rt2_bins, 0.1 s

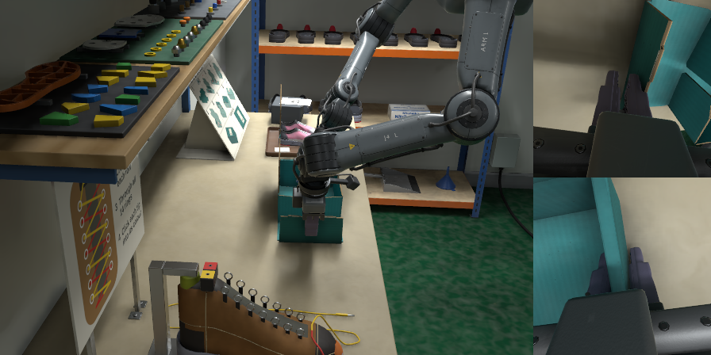R 398 -61 29, 43 5 -90, 10 -100 -1, 19. L 357 282 58, 2 -29 -96, 8 -95 29, 10. Base. Camera 331 1506 739, 10 -91 -41, -99 -11 1

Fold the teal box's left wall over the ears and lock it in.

0 128 128 128 128 128 128 204 128 128 124 107 126 129 138 128 128 128
